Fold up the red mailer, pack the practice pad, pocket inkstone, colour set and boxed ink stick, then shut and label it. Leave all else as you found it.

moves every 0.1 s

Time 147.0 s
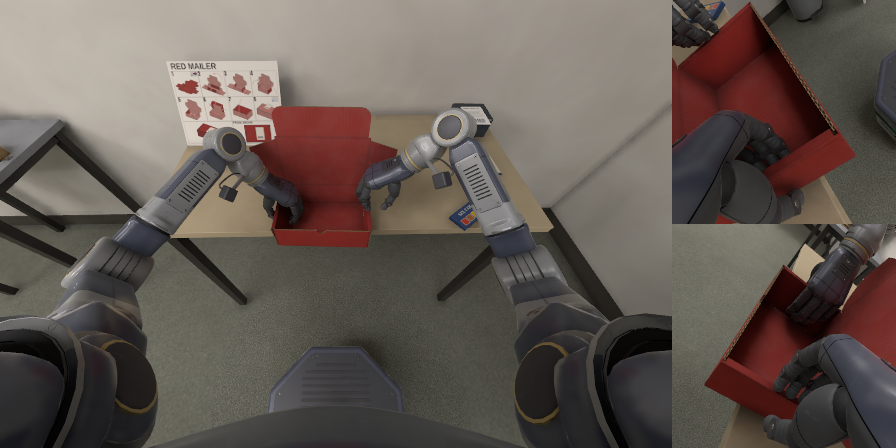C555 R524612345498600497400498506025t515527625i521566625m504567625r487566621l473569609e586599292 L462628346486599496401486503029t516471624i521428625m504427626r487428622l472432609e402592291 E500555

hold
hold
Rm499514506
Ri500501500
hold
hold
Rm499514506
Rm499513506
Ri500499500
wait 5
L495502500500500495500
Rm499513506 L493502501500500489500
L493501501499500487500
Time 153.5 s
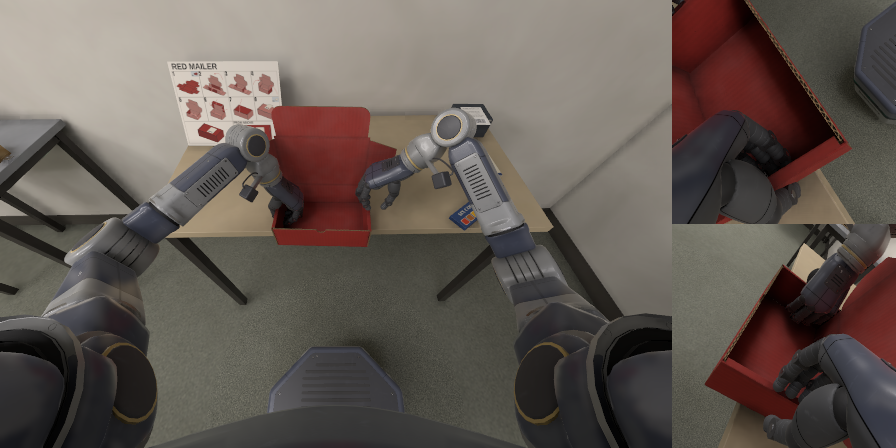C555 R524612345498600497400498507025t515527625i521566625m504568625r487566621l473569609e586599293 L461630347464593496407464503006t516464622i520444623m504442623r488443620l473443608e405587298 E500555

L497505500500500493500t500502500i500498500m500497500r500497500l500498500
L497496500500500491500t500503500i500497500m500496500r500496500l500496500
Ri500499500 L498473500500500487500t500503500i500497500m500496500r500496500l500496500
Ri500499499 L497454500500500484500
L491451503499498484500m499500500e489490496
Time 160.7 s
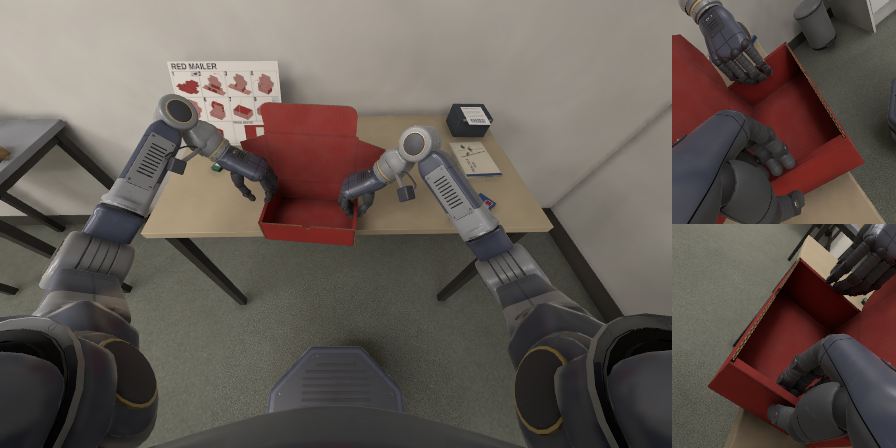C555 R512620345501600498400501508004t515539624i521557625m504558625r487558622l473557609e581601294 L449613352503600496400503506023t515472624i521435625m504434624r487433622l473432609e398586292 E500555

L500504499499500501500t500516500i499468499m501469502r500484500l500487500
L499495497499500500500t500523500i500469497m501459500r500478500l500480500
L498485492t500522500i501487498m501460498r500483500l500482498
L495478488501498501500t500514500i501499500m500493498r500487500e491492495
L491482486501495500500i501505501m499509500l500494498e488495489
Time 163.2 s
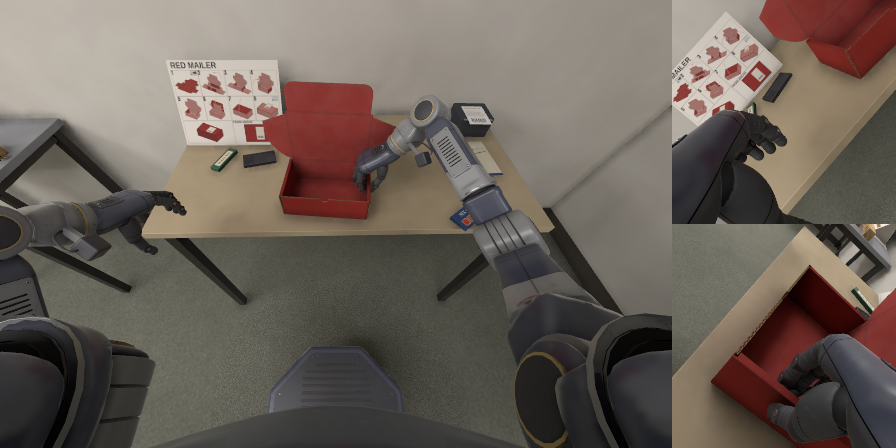C555 R522620366500600498400500498004t516539624i521559625m504557626r488556621l473555609e577589304 L408601318503599515473515405080t515501625i521406625m504405625r487406622l473405607e397610234 E500555

L482498484502482499500e524519503
L482498485501481499500e520516503
L486498488501486500500e514509503
L494499494500494500500
hold
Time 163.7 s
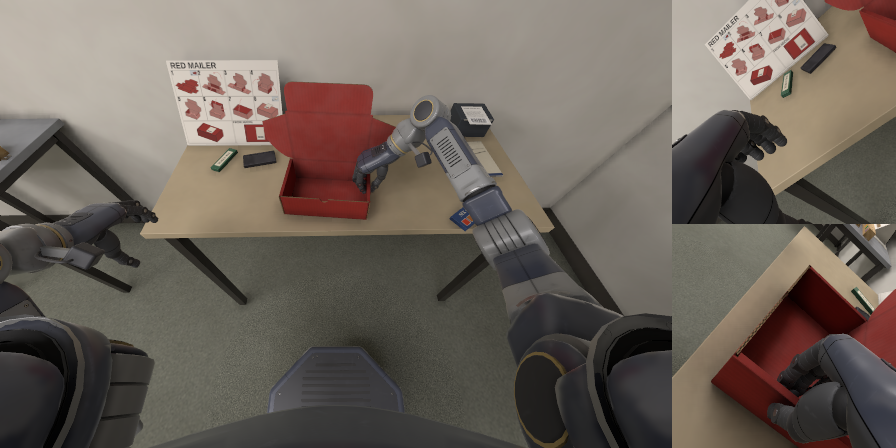C555 R522620366500600498400500498004t516539624i521559625m504557626r488556621l473555609e577589304 L400600312500598517499517402080t515501625i521406625m504405625r487406622l473405607e406617235 E500555

hold
Rt500527488 L501499499500500500500
hold
R501500498
hold
R501500498 L500500499
hold
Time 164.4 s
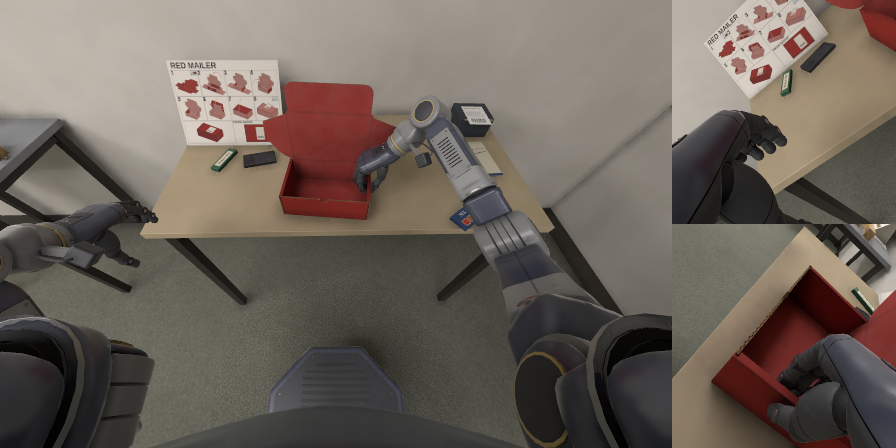C555 R522620366500600498400500498004t516539624i521559625m504557626r488556621l473555609e577589304 L400600312500599517499517401080t515501625i521406625m504405625r487406622l473405607e406617235 E500555

hold
R501500499
R501500499500499500500
R501500499500497500500
R502500499500495500500
R502500499500495500500
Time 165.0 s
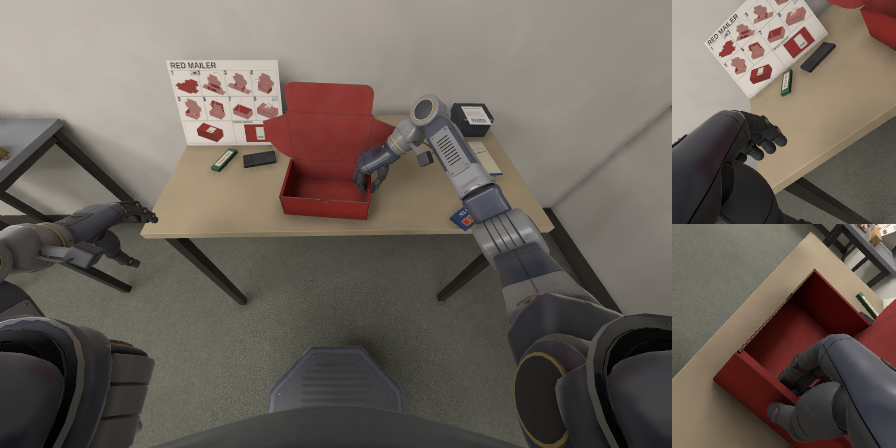C555 R523620366500600498400500493004t516540624i521559625m504557626r488556621l473554609e577589304 L400600312500599517499517401080t515501625i521406625m504405625r487406622l473405607e406617235 E500555

R501500499500495500500t499526488l499500500
R501500499500495500500
R501500499500496500500
Re501495502
R501500499500499500500
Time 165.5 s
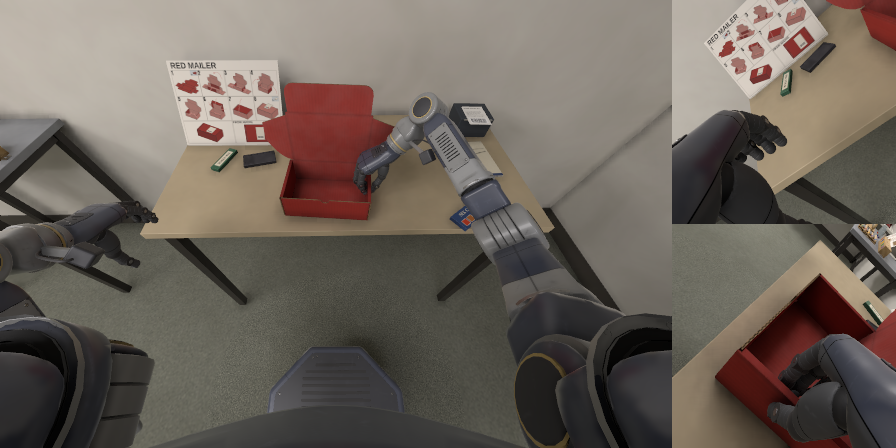C555 R523620366500600498401500487004t516540624i521560625m504557625r488555621l473554609e576587306 L400600312500599517499517401080t515501625i521406625m504405625r487406622l473405607e406617235 E500555

hold
hold
R501500496500498500500
R502500493500496500500
R502500493500494500500
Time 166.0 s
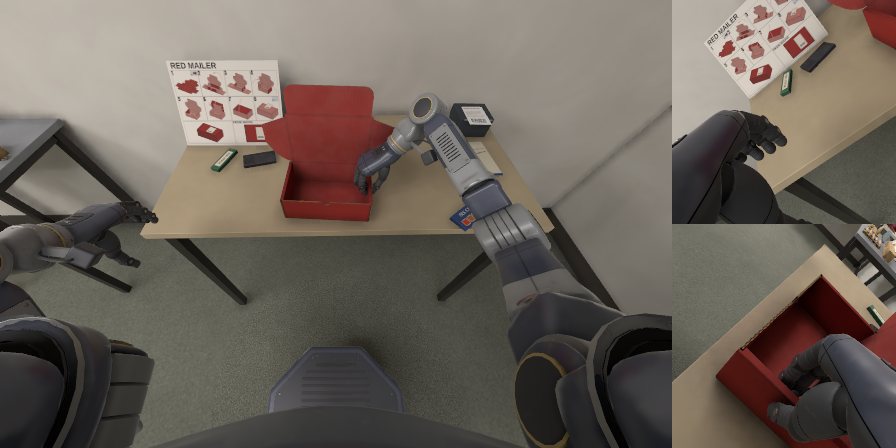C555 R523620364500600498401500483004t516540624i520560625m504557625r488555621l473554609e577587305 L400600312500599517499517401080t515501625i521406625m504405625r487406622l473405607e406617235 E500555

R502500496500494500500
R501500498500494500500t498525488i500483494m500493497
R500500499500494500500
hold
hold
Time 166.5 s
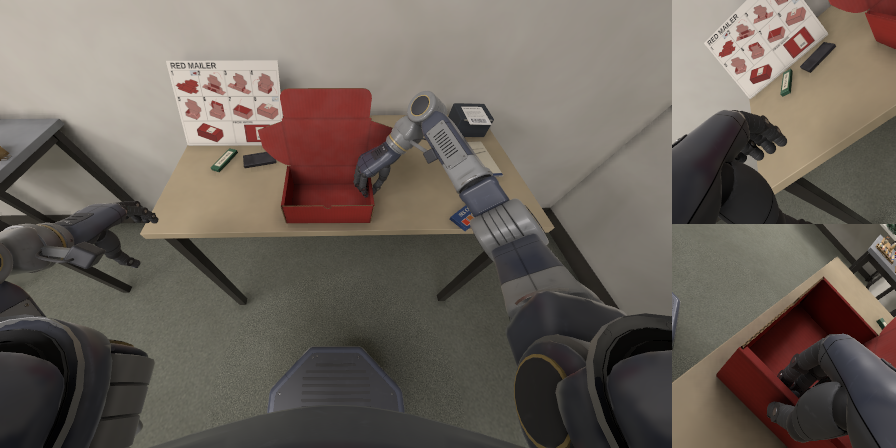C555 R523620364500600498403500475003t517540624i522560626m503557625r488554621l473554609e575585307 L400600312500599517499517401080t515501625i521406625m504405625r487406622l473405607e406617235 E500555

hold
Rt498513495i499492497m501497499
Rt500501500i500501500m500499500
Rt500499500i500502500m500501500r500502500l500502500
R501500499t500498500i500503500m500503500r500503500l500503500
Rt500497500i500503500m500504500r500505500l500505500
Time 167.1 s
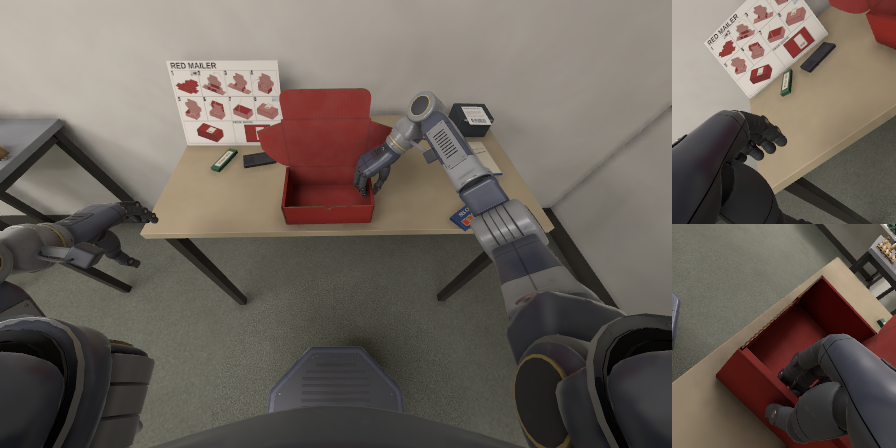C555 R523620364500600498403500475007t517538625i522562626m503558626r488555621l473555609e575585307 L400600312500599517499517401080t515501625i521406625m504405625r487406622l473405607e406617235 E500555

Rt499490500i500507500m500508500r500509500l500507500
Rt499482500i500515500m500515500r500516501l500518500
Rt499477500i500521500m500516500r500521501l499520501
Rt499474500i500525500m501519500r500524501l500525500
Rt499473500i500525500m501522501r500527500l500525496
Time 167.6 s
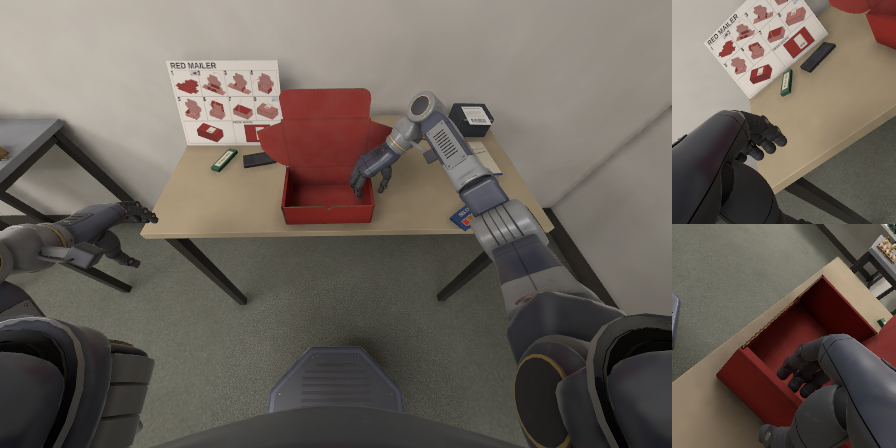C555 R523621364501600498403500475053t516513625i521585626m504578626r488579622l472580610e575585307 L400600312500599517499517401080t515501625i521406625m504405625r487406622l473405607e406617235 E500555

Rt500475498i499518499m500528500r500526500l500522494
Rt500483498i499510498m500522499r500518499l500514494
Ri500504498l500508496
Rm500504499r500503500l500504498
hold
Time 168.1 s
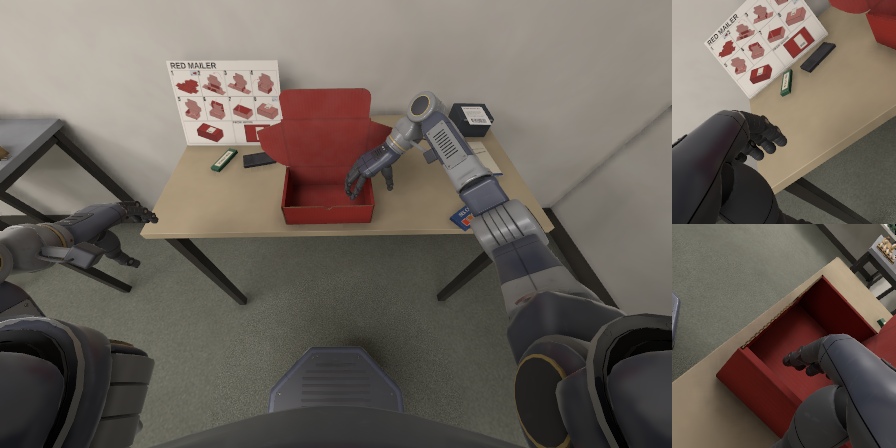C555 R523621364501600498403500475096t515488623i521601626m504606625r488607622l472605602e575585307 L400600312500599517499517401080t515501625i521406625m504405625r487406622l473405607e406617235 E500555

hold
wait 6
R501490497
R500473494
R499463490501501500500
R497464484501503500500
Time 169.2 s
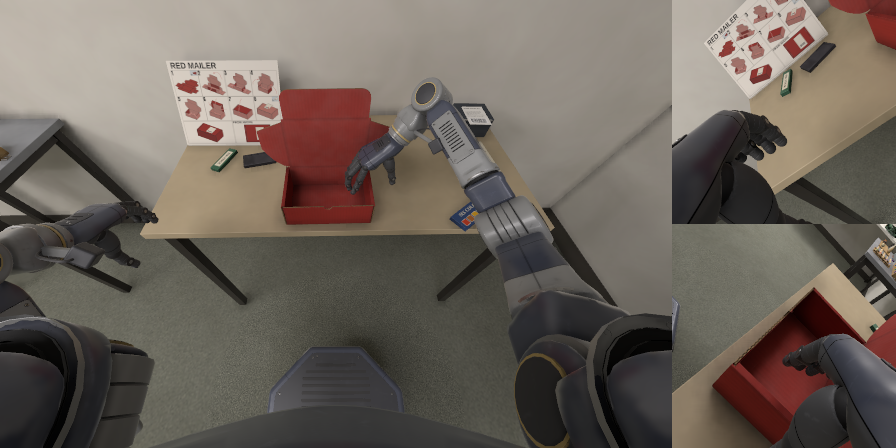C555 R523611362501600499403500475096t515488623i521601626m504606625r488607622l472605602e577583307 L400600312500599517499517401080t515501625i521406625m504405625r487406622l473405607e406617235 E500555

R494471477500506500500
R491478469500509501500e514510489
R488483464500511501500
R487485461500511501500
R490489469500509501500
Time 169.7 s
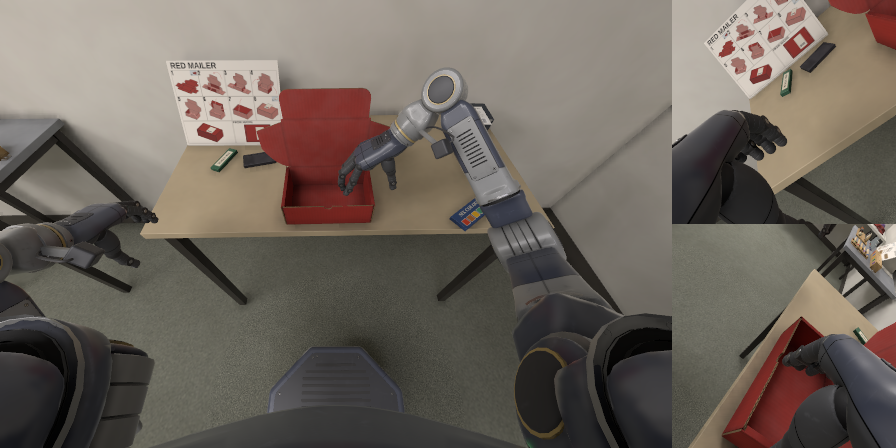C555 R517599346500600500400500491096t515488623i521601626m504606625r488607622l472605602e583589301 L400600312500599517499517401080t515501625i521406625m504405625r487406622l473405607e406617235 E500555

R495495485
hold
R501500500
hold
hold
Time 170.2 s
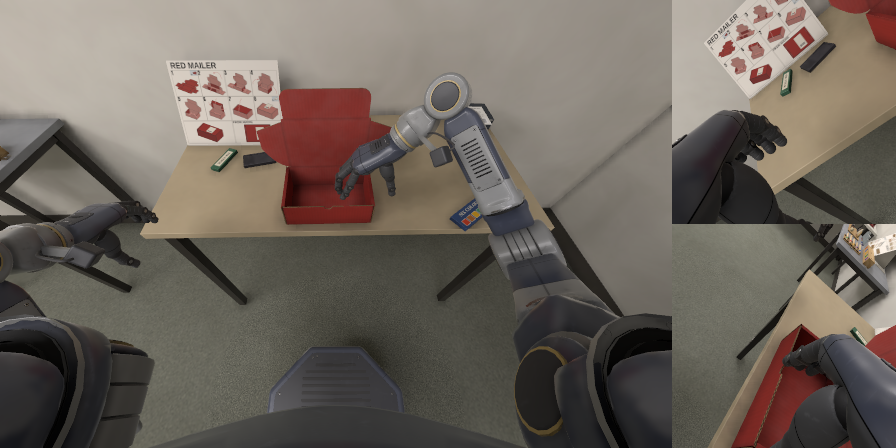C555 R516598342499600499400499495096t515488623i521601626m504606625r488607622l472605602e584591300 L400600312500599517499517401080t515501625i521406625m504405625r487406622l473405607e406617235 E500555

hold
hold
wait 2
B501498500
B503493500
B506486500
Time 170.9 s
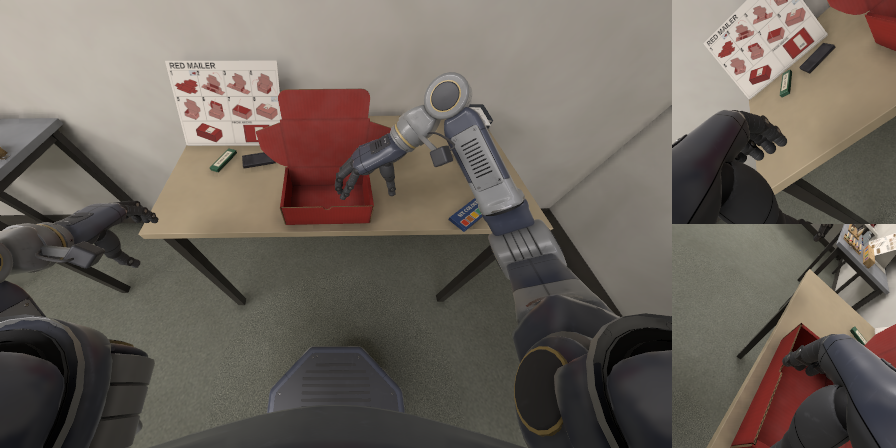C555 R517598342499600499400499495096t515488623i521601626m504606625r488607622l472605602e584591300 L400600312500599517499517401080t515501625i521406625m504405625r487406622l473405607e407617235 E500555

B509477501
R503500500 B513469501
B516462501
B519456501
B521450501
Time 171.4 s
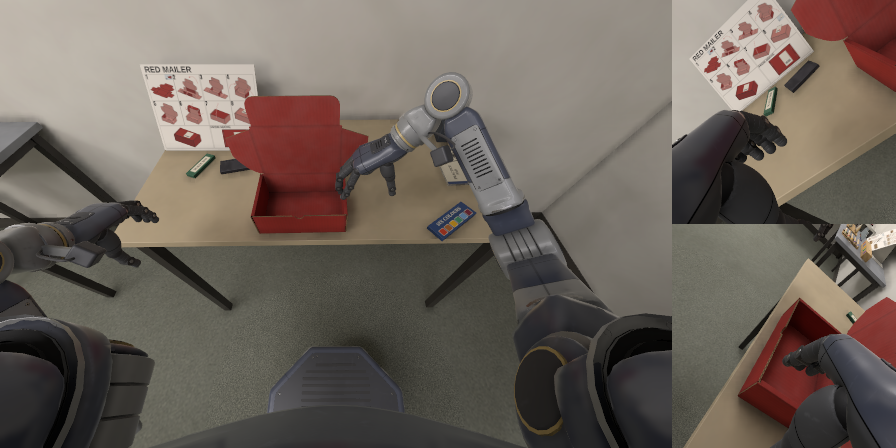C555 R517598342499600499400499495096t515488623i521601626m504606625r488607622l472605602e581591299 L400600312500599517499517401080t515501625i521406625m504405625r487406622l473405607e404617234 E500555

B523445501
B524441502
B525439502
B526437502
B527436501
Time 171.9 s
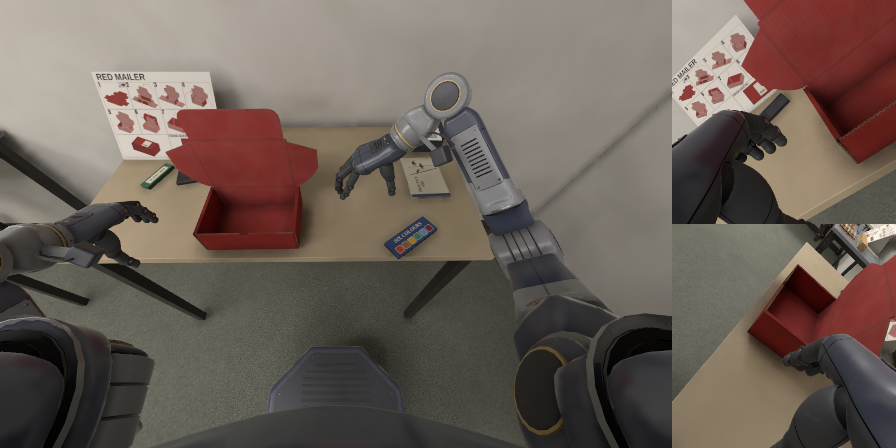C555 R516598342499600499400499495096t515488623i521601626m504606625r488607622l472605602e580591298 L400600312500599517499517401080t515501625i521406625m504405625r487406622l473405607e403617234 E500555

B527436502
B527437502
B525439502
B524442501
B522447501
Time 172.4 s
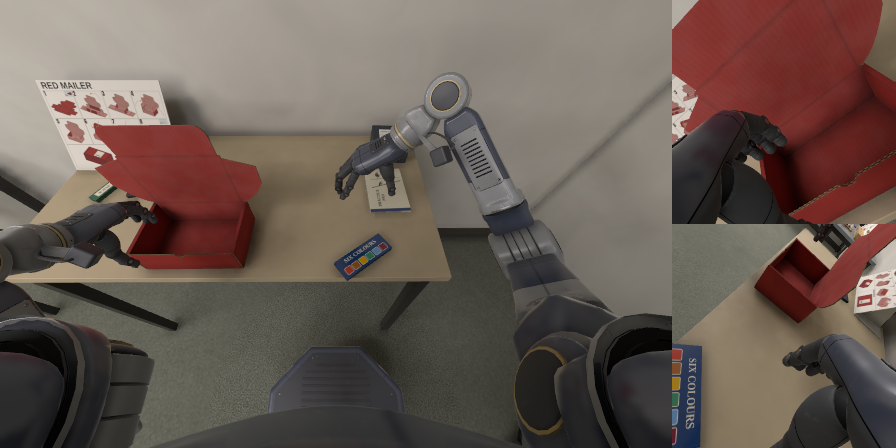C555 R516598342499600499400499495096t515488623i521601626m504606625r488607622l472605602e580591298 L399600312500599517499517401080t515501625i521406625m504405625r487406622l473405607e403617233 E500555

B520452501
B517458501
B515465501
B512472501
B509480501
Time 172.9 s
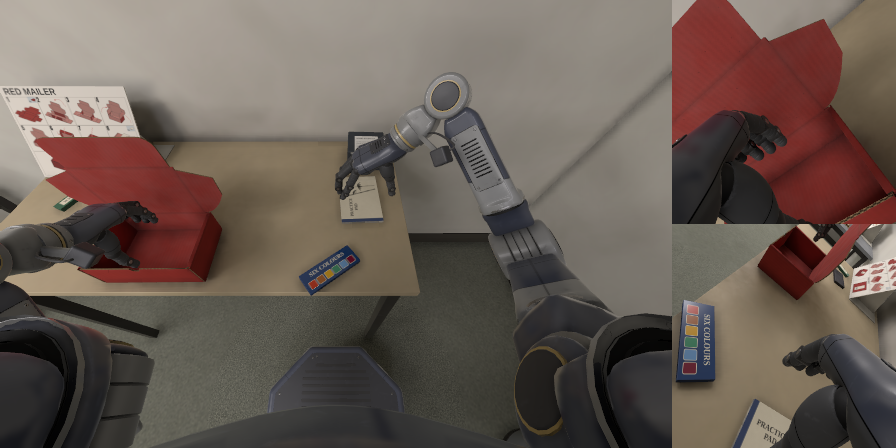C555 R516598342499600499400499495096t515488623i521601626m504606625r488607622l472605602e582591299 L399600312500599517499517401080t515501625i521406625m504405625r487406622l473405607e404617234 E500555

B505488500
hold
hold
hold
hold
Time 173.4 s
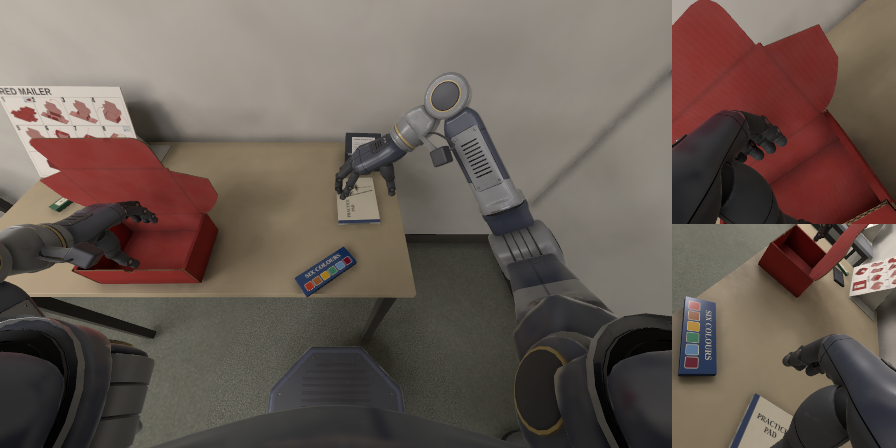C555 R516598342499600499400499495096t515488623i521601626m504606625r488607622l472605602e584591300 L400600312500599517499517401080t515501625i521406625m504405625r487406622l473405607e407617235 E500555

hold
hold
hold
hold
hold
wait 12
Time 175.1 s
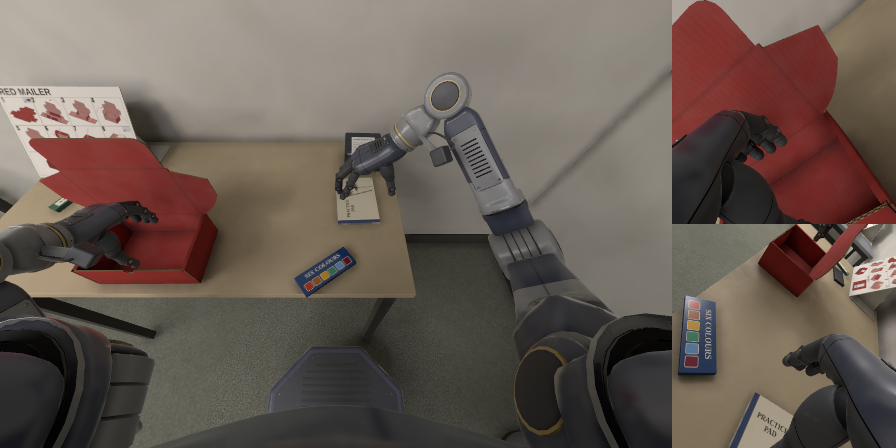C555 R516598342499600499400499495096t515488623i521601626m504606625r488607622l472605602e584591300 L400600312500599517499517401080t515501625i521406625m504405625r487406622l473405607e406617235 E500555

R500512517
R499525536
R498531543
R498531543501501500500
R499530542
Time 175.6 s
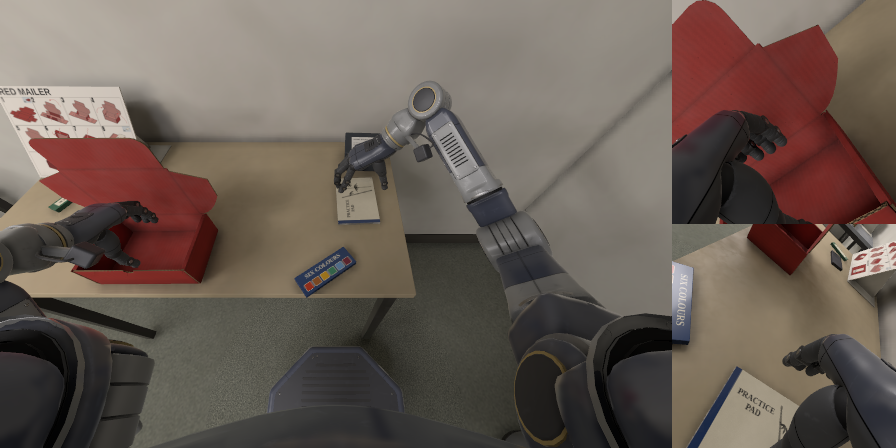C555 R515610359499600499400499496096t515488623i521601626m504606625r488607622l472605602e578589304 L400600312500599517499517401080t515501625i521406625m504405625r487406622l473405607e406617235 E500555

R499527539
R500516524
R500505508
hold
hold
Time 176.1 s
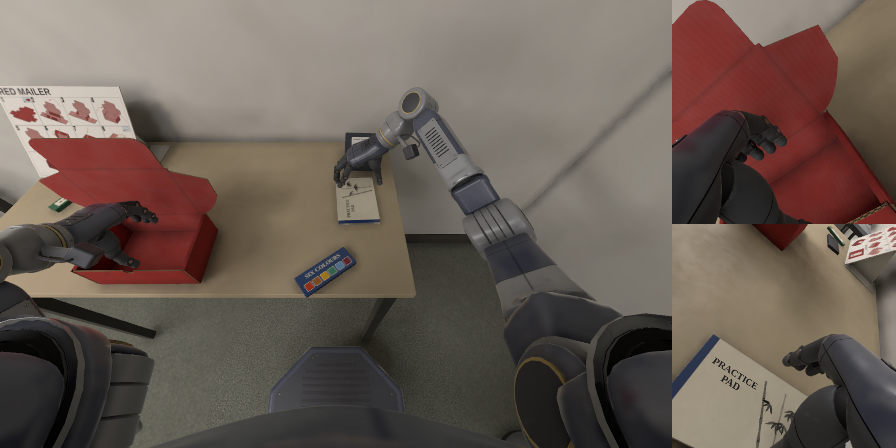C555 R515618370499600499400499496096t515488623i521601626m504606625r488607622l472605602e572586307 L400600312500599517499517401080t515501625i521406625m504405625r487406622l473405607e406617235 E500555

hold
hold
hold
R500499499
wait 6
Rt500499500i500506498
Rt500494498i500512495m500504498r500502499
Rt500486493i500520490m500512493r499508495l500504498
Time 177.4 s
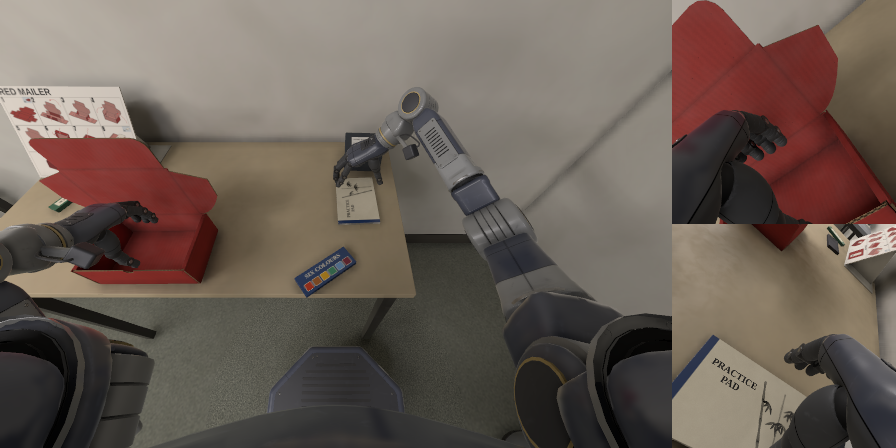C555 R515618370499600500400499496096t515485622i521607624m504608624r488608621l472605602e572586308 L400600312500599517499517401080t515501625i521406625m504405625r487406622l473405607e406617235 E500555

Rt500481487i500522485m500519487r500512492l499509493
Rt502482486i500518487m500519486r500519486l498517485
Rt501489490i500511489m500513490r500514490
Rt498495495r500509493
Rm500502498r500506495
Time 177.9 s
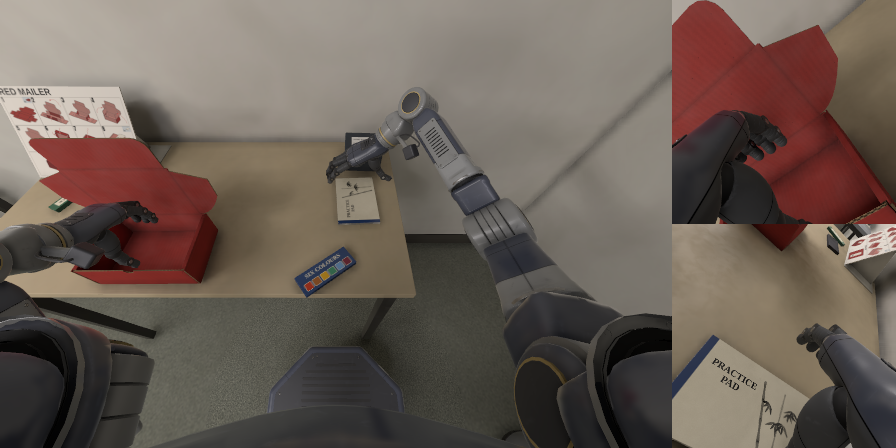C555 R515618370499600500400499496096t515464607i521629608m504630609r488627607l471620590e572586308 L400600312500599517499517401080t515501625i521406625m504405625r487406622l473405607e406617235 E500555

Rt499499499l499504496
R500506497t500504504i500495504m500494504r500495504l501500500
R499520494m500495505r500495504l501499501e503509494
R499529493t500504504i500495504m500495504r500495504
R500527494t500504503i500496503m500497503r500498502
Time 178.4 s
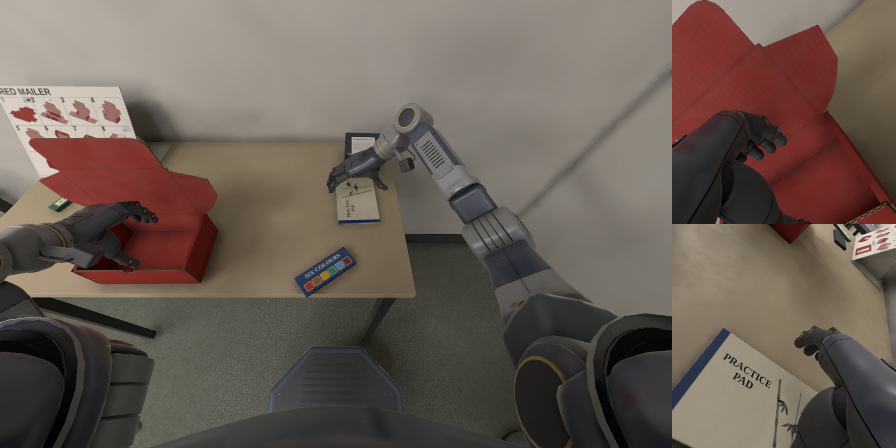C555 R514627368499600500400499496096t515468611i521624612m504625613r488625609l471619591e573589306 L400600312500599517499517401080t515501625i521406625m504405625r487406622l473405607e406617235 E500555

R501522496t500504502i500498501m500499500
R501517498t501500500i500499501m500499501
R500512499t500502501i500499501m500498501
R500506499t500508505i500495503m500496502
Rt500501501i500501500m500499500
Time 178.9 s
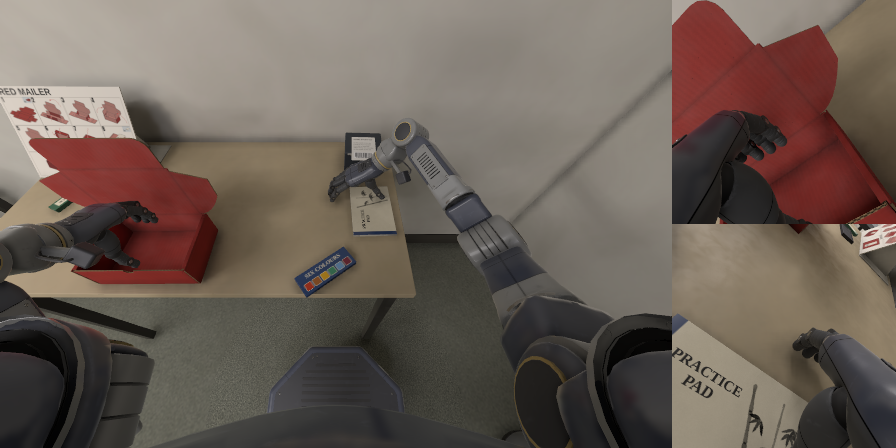C555 R515634368499600500400499496096t515471613i521620615m504621615r488624611l472618591e572593304 L400600312500599517499517401080t515501625i521406625m504405625r487406622l473405607e406617235 E500555

Rt500506503i500498501m500499500
R500501499500500501500t499500500i500502499m500502499
R500497499t499500500
R500491499t499498499
R504487496
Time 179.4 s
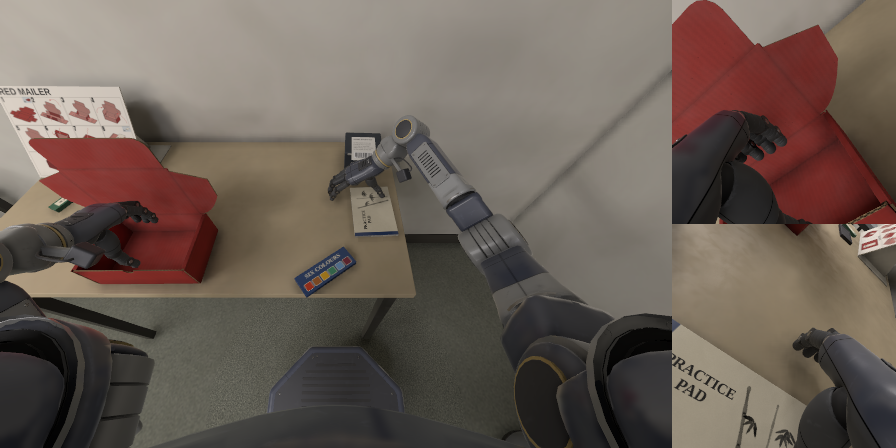C555 R515631368499600500400499496096t514471613i521622614m504623614r488624611l472618591e572592304 L400600312500599517499517401080t515501625i521406625m504405625r487406622l473405607e406617235 E500555

R512488488
R520492481500501501500t501500500
R526495475500502500500
R524497477
R513499488
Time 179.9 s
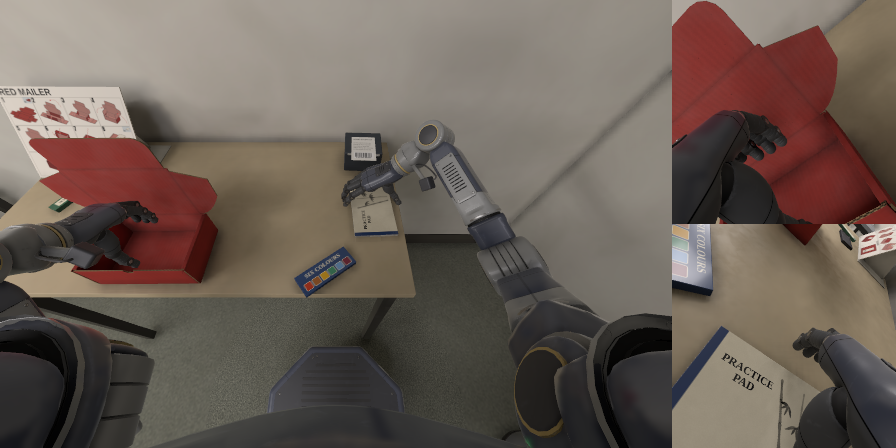C555 R524628358499600500400499498096t515471613i521622614m504623614r488624611l472618591e581598296 L400600312500599517499517401080t515501625i521406625m504405625r487406622l473405607e406617235 E500555

hold
hold
hold
R501505498e502499499
R502510498500499501500
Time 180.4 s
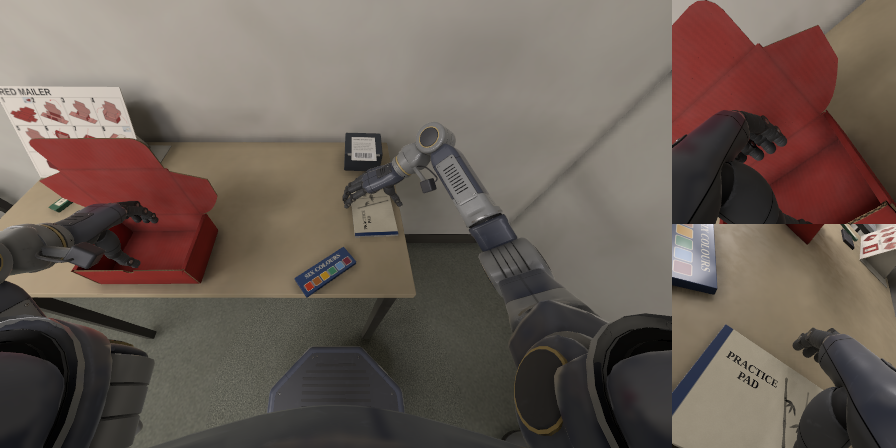C555 R525630358499600500400499498096t515471613i521622614m504623614r488624611l472618591e582599295 L400600312500599517499517401080t515501625i521406625m504405625r487406622l473405607e406617235 E500555

R502513498
R501512498500499500500
R501507499
hold
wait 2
Rt500506504i500492506m500492506r500491506l500492507
